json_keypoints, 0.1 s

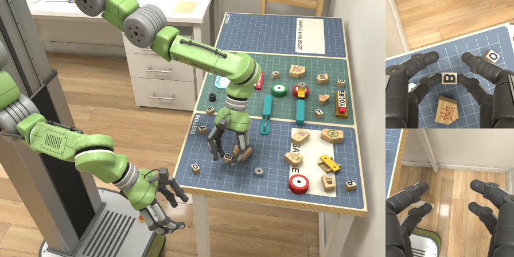R 513 -247 132, 60 14 -79, 23 -97 0, 57, tips 18 -37 146, 18 36 147, -18 36 147, -18 -36 147. L 565 3 87, -6 -41 -91, -98 18 -1, 30, tips 18 23 147, 18 -23 147, -18 -18 148, -18 18 148. Base. Camera 776 -738 916, -28 68 -68, 94 33 -6
{"right": {"points": [440.9, -263.9, 227.0, 503.7, -209.2, 132.4, 521.7, -284.0, 132.4], "thumb": [18.4, -36.6, 146.3], "index": [18.4, 36.3, 146.7], "middle": [-18.4, 36.3, 146.7], "ring": [-18.4, -36.0, 146.8]}, "left": {"points": [572.8, 51.5, 196.2, 540.4, 7.1, 86.6, 589.7, -1.8, 87.1], "thumb": [18.4, 23.3, 146.8], "index": [18.4, -22.8, 146.9], "middle": [-18.4, -18.0, 148.1], "ring": [-18.4, 18.0, 148.0]}, "base": [0.0, 0.0, 0.000]}

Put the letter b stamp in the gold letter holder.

{"right": {"points": [440.5, -263.9, 227.1, 503.3, -209.2, 132.6, 521.4, -284.0, 132.6], "thumb": [18.4, -37.2, 146.8], "index": [18.4, 36.1, 146.8], "middle": [-18.4, 36.1, 146.8], "ring": [-18.4, -36.3, 146.8]}, "left": {"points": [572.3, 57.7, 202.6, 532.4, 32.0, 89.6, 577.7, 10.1, 89.8], "thumb": [18.4, 23.2, 147.2], "index": [18.4, -23.1, 147.0], "middle": [-18.4, -10.3, 145.9], "ring": [-18.4, 10.3, 145.8]}, "base": [-0.1, 0.0, 0.000]}
